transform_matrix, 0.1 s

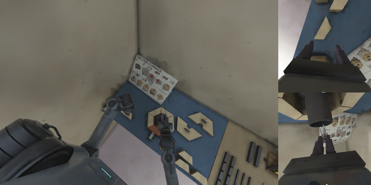R 456 -18 177, 79 43 -44, -48 88 0, 13. L 344 223 166, 0 0 -100, 94 34 0, 70. Base. Camera 209 35 972, 34 24 -91, 58 -81 0
right matrix: -0.386 -0.481 0.787 0.456 -0.212 0.876 0.432 -0.018 -0.898 0.000 -0.441 0.177; gripper: 0.013
left matrix: -0.339 0.941 0.001 0.344 0.941 0.339 0.000 0.223 0.000 0.001 -1.000 0.166; gripper: 0.070
base: 0.000 0.000 0.000

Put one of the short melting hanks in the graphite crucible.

right matrix: -0.388 -0.482 0.786 0.449 -0.213 0.876 0.432 -0.022 -0.897 0.000 -0.442 0.162; gripper: 0.006
